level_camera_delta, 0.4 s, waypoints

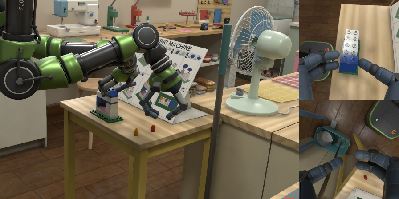R 61 416 1082, -1 100 0, -97 -1 24, 22, tips 0 -20 130, 12 19 130, -12 19 130. L -113 444 1384, -45 79 42, 75 7 66, 33, tips 0 25 128, 12 -25 130, -12 -26 131. Base. Camera 1323, 2 32 95, 100 -6 0

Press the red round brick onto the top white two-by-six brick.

R500500500t500500500i500500500m500500500 L500492500500500500501t500501501i500500500m500499500 B500500500
